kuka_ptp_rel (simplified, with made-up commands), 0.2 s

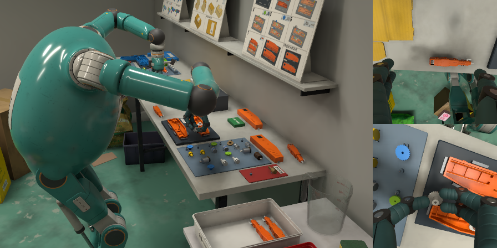R joints 82 49 -63 110 80 -94 -34, 422 -107 40, -8 -1 -100, -35 94 2, 14, tips 0 -16 130, 12 14 131, -12 15 131. L joints 87 90 -70 132 -88 80 -26, 368 273 106, -1 0 -100, 0 -100 0, 126, tips 0 75 145, 12 -74 147, -12 -74 147. Torso joints 431. Base. Camera -22 -1415 661, 27 88 -39, 95 -30 -2

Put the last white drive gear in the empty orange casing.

R: PTP_REL {A1 2.44, A2 -2.96, A3 -2.84, A4 0.72, A5 -0.76, A6 0.91, A7 -11.26}
R: GRIP(0.0)
